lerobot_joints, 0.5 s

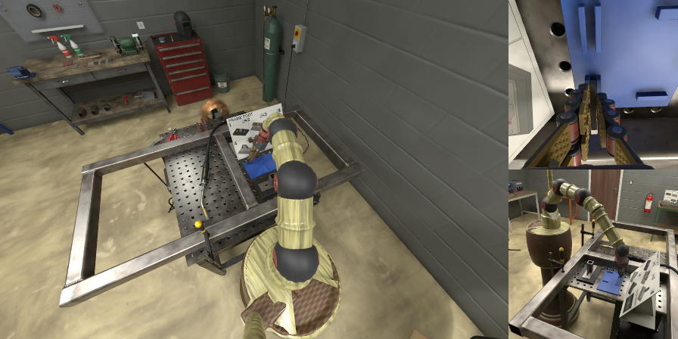R joints 33 47 40 45 27 61 51, 666 -277 53, 7 42 -90, -99 16 0, 7. Torso joints 415. Base. Camera 41 143 978, 48 -34 -81, -58 -81 0
{"j1.pos": 32.7, "j2.pos": 46.7, "j3.pos": 39.6, "j4.pos": 45.5, "j5.pos": 26.8, "j6.pos": 61.2, "j7.pos": 50.9, "grip.pos": 6, "t1.pos": 415.4, "forward.pos": 0.0, "left.pos": 0.0, "turn_left.pos": 0.0}

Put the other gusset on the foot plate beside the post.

{"j1.pos": 32.8, "j2.pos": 45.2, "j3.pos": 39.6, "j4.pos": 46.4, "j5.pos": 26.6, "j6.pos": 61.7, "j7.pos": 51.1, "grip.pos": 0, "t1.pos": 415.4, "forward.pos": 0.0, "left.pos": -0.1, "turn_left.pos": 0.0}
